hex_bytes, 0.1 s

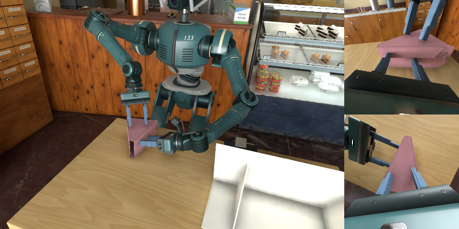R -116 505 782, 13 90 -41, -97 2 -25, 51. L -77 552 726, -92 24 31, 38 31 87, 56. Base. Camera 602, 2 51 86, 100 -4 0

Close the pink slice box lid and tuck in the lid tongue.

8008008008008008008AC80C87B7F97BE8008127CC800800800
